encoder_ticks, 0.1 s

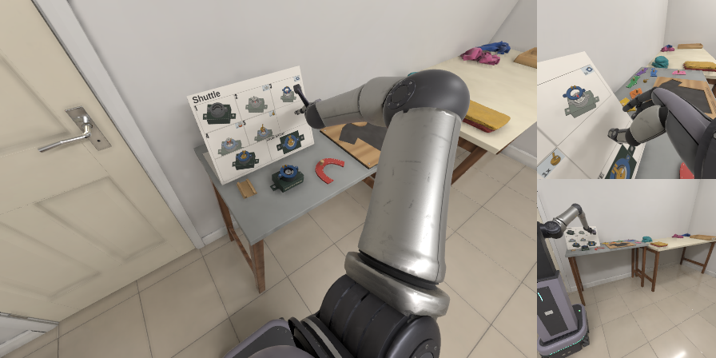R joints 143 41 -8 85 37 24 9, 612 -496 994, 81 6 -59, 9 -100 2, 24, tips 13 14 105, 13 65 106, 6 36 63, -8 34 55. Torso joints 725. Base. Camera 116 -39 1395, 55 -35 -76, -53 -85 0
3672,2518,1955,3013,2474,2324,2151,24,13,14,105,13,65,106,6,36,63,-8,34,55,725,0,0,2048

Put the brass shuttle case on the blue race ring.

3670,2520,1955,3011,2473,2322,2150,24,13,14,105,13,65,105,6,36,63,-8,34,55,725,3,-25,2048
